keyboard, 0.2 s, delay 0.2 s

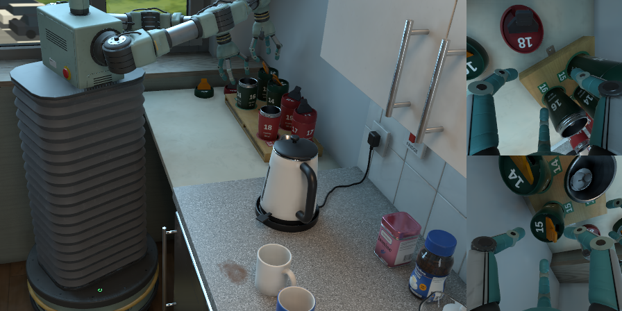R 186 754 2079, 23 97 4, -77 16 61, 72, tips 0 -44 147, 39 22 147, -38 22 147. L 63 864 2103, 33 94 -11, 88 -27 39, 95, tips 0 56 146, 48 -28 147, -48 -28 147. Base. Camera 1827, 3 51 86, 100 -6 0

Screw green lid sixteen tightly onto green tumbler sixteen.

R> x15 thumb 0 3 0 index -3 -2 0 middle 2 -1 0 L> a17 w7 i1 q12 j6
